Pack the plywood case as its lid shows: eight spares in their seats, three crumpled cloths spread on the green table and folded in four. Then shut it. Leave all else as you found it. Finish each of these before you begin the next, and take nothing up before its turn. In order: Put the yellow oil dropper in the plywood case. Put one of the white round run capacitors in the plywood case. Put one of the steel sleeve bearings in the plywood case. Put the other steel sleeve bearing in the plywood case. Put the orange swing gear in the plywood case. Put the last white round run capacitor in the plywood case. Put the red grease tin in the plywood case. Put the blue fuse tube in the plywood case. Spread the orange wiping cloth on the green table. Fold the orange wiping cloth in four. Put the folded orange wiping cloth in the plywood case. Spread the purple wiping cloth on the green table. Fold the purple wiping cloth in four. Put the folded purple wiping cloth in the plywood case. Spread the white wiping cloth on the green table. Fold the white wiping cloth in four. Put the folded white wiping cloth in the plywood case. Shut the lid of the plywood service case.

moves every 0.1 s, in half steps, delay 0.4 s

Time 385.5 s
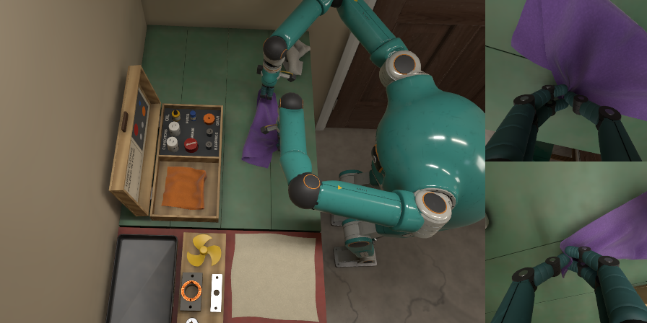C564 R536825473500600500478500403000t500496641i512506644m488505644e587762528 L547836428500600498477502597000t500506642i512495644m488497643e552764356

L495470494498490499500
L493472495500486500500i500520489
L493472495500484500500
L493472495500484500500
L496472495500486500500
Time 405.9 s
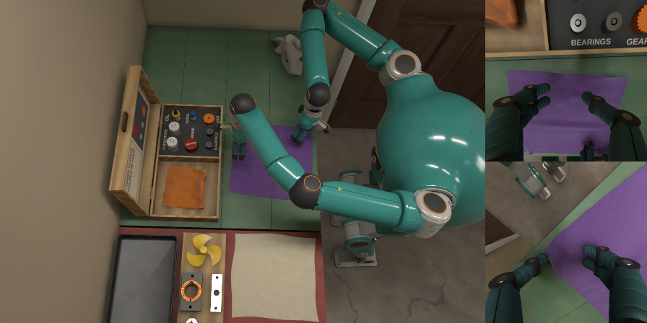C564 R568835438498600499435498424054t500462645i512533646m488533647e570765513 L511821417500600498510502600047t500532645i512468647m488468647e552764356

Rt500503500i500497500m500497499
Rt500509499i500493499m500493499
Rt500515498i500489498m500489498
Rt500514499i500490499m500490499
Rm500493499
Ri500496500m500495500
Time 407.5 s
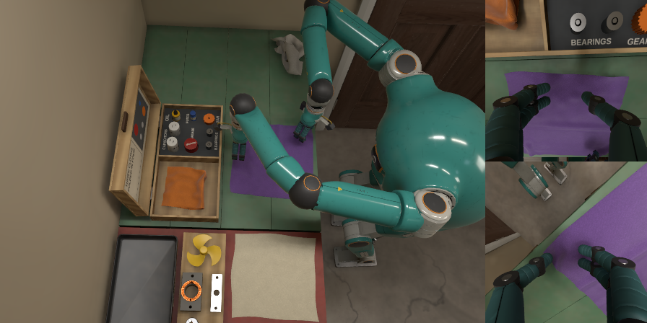C564 R569829437499600499438498421044t500468645i512529646m488529647e570762512 L511823417500600498510502600047t500532645i512468647m488468647e552764356

R501490450501466498500 L500506500
R501490450501466498500t500501500 L500508500
R501500450498468499500e477500452 L500512500
R501514450497470500500e479504453 L500518500
R501522457497474500500e480514459 L500520500
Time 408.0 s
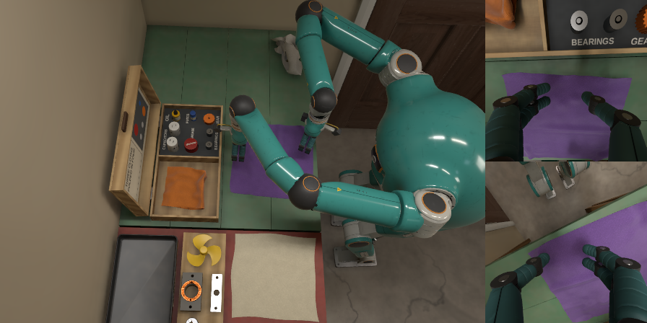C564 R570825425500600500465500406049t500466646i512533646m488533647e562761499 L510824417500600498510502600047t500532645i512468647m488468647e552765356

R502520470497482500500 L500516500
R502512484497490500500 L500510500
R500504493
hold
hold
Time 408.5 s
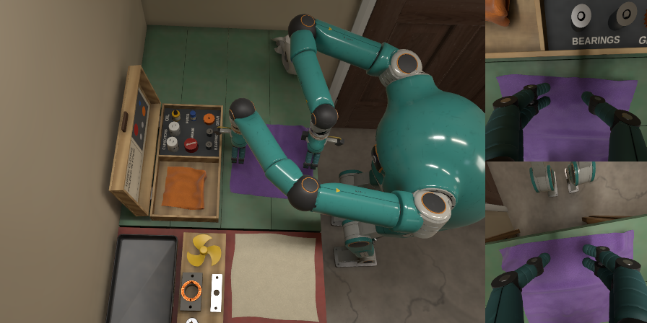C564 R570828413500600498489498401048t500467645i512533646m488533647e557764487 L510828416500600498510502600047t500532645i512468647m488468647e552767356

hold
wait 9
R500506503 L500506500
R499514504500498500500 L500514500500498500500
R498520506 L502520501
R499522509500498500500 L502522501500496500500
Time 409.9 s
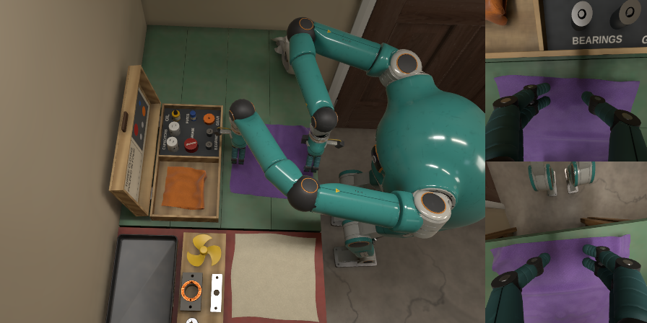C564 R570828412500600498491498400048t500467645i512533646m488533647e557764486 L510829416500600498510502600047t500532645i512468647m488468647e552768356

R499518509502498501500 L502518501
R498514506502498501500 L500514500500498500500
R499508502500498500500
hold
L500500500
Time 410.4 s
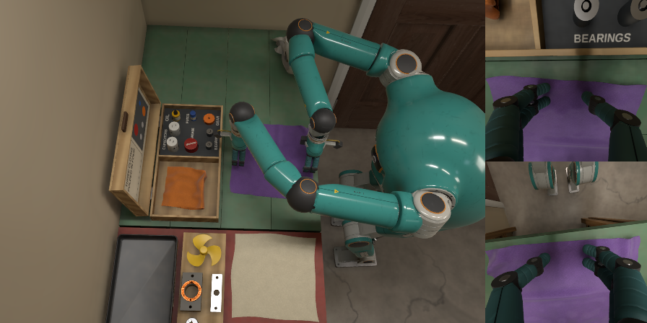C564 R570833414500600498492498400048t500467645i512533646m488533647e557767488 L511833417500600498507502600047t500532645i512468647m488468647e551770356

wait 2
R500502500 L500504500
R500504500 L500506500
R500506500 L500508500
R500508500 L500508500
R500508500 L500508500t500501500
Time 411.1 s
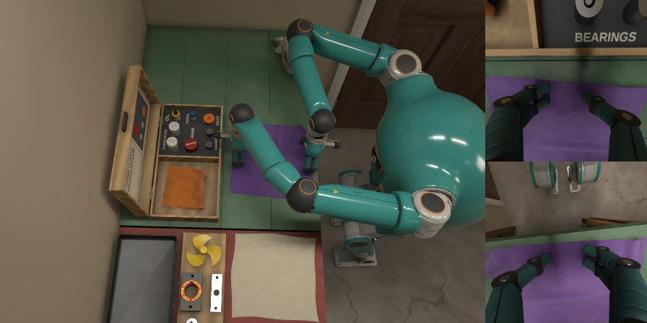C564 R570834414500600498493498400048t500467645i512533646m488533647e557768488 L511835417500600498507502600047t500532645i512468647m488468647e551771356

R500508500t500499500 L500510500
hold
Rt500502501i500497500m500497500 L500508500i500501500m500501500
Rt500509499i500493499m500493499 Lt500494499i500506499m500506499
R500506500t500519495i500486497m500485496 Lt500487497i500511498m500511498
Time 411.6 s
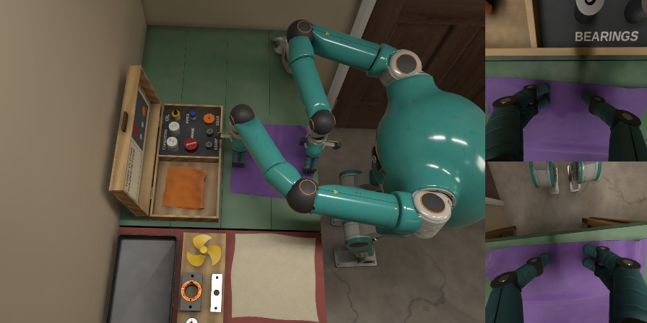C564 R570835414500600498493498400049t500467645i512533646m488533647e557768488 L511835417500600498507502600047t500532645i512468647m488468647e551771356

Rt500525492i500482495m500481495 Lt500482495i500514497m500514497
R500504500t500517495i500487497m500487497 Lt500484496i500512497m500512497
Rt500505500i500494500m500494500 L500506500t500492499i500507499m500507499
R500502500t500482507i500512504m500513504 Lt500500502i500503501m500503501
R500500500t500481506 L500500500t500503503i500500502m500500502
